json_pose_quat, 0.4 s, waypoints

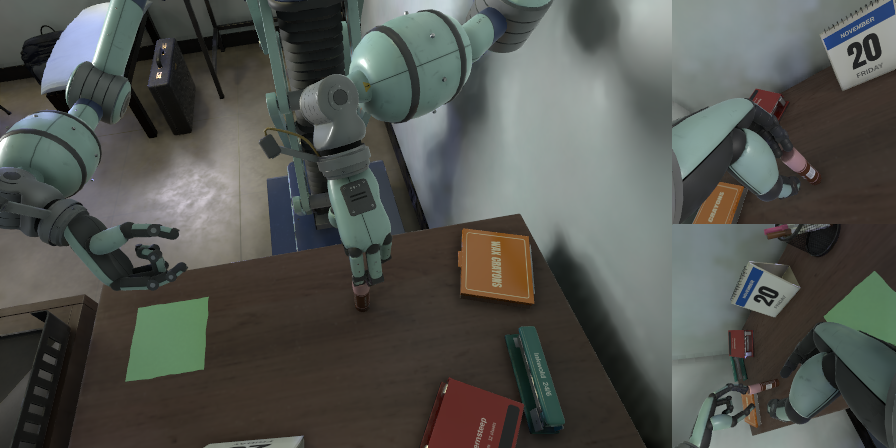R 608 -252 161, 0 100 1, 71 1 -71, 18, tips 15 24 124, 16 70 125, 6 44 74, -10 41 66. L 645 -11 112, 5 0 -100, -98 -21 -4, 31, tips 14 -23 124, 24 -69 125, 6 -69 124, -10 -41 66. Camera 914 -48 598, -57 3 -82, 15 99 -7
{"right": {"position": [0.608, -0.252, 0.161], "rotation": [0.657, -0.649, -0.269, -0.273], "gripper": 0.018, "thumb": [0.015, 0.024, 0.124], "index": [0.016, 0.070, 0.125], "middle": [0.006, 0.044, 0.074], "ring": [-0.010, 0.041, 0.066]}, "left": {"position": [0.645, -0.011, 0.112], "rotation": [0.014, -0.778, 0.628, -0.018], "gripper": 0.031, "thumb": [0.014, -0.023, 0.124], "index": [0.024, -0.069, 0.125], "middle": [0.006, -0.069, 0.124], "ring": [-0.010, -0.041, 0.066]}}

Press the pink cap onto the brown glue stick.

{"right": {"position": [0.611, -0.253, 0.159], "rotation": [0.657, -0.650, -0.268, -0.272], "gripper": 0.019, "thumb": [0.016, 0.024, 0.124], "middle": [0.006, 0.044, 0.075], "ring": [-0.010, 0.040, 0.065]}, "left": {"position": [0.641, -0.010, 0.108], "rotation": [-0.001, -0.778, 0.628, 0.003], "gripper": 0.037, "thumb": [0.015, -0.023, 0.124], "index": [0.024, -0.075, 0.127], "middle": [0.006, -0.075, 0.128]}}
